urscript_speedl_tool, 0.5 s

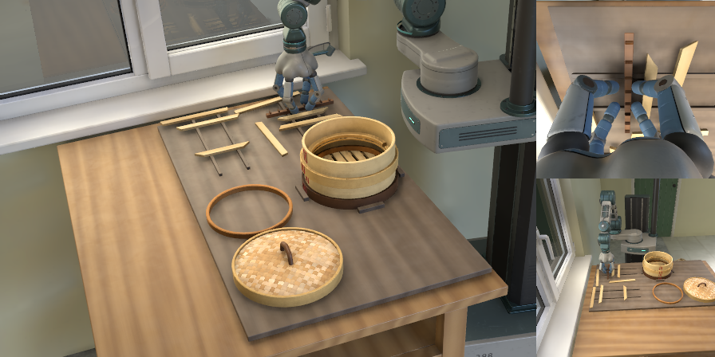R 0 1004 1922, 0 100 0, -46 0 -89, 36, tips 0 -28 157, 28 0 157, 0 27 157, -27 0 157. Base. Camera 1045, -4 54 84, 100 8 0

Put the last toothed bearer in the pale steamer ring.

speedl(in_tool([0.001, -0.001, 0.001, 0.00, 0.00, 0.00]), a=5)
rq_move(217)
set_thumb([0.000, 0.015, 0.000])
set_index([-0.012, 0.000, 0.000])
set_middle([0.000, -0.014, 0.000])
set_ring([0.012, 0.000, 0.000])
set_base([0.000, 0.000, 0.000])
